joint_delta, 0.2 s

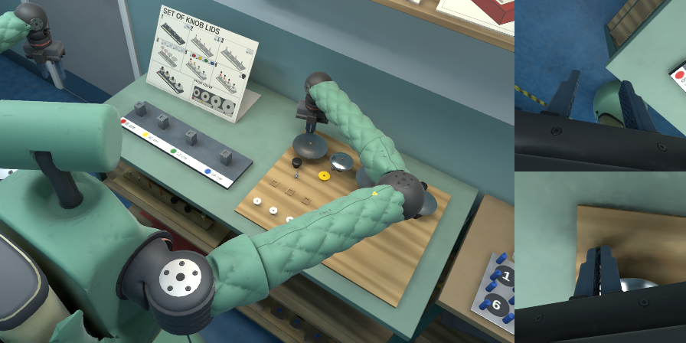R joints 89 31 -97 86 90 -83 35, 873 -104 35, 0 0 -100, 34 -94 0, 4. L joints 105 105 -93 123 93 -102 46, 450 664 183, 0 0 -100, 48 -88 0, 48. Torso joints 590. Base. Camera -149 -531 1124, 54 34 -77, 57 -82 4

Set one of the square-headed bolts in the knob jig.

R500500500500500500500496 B500500500
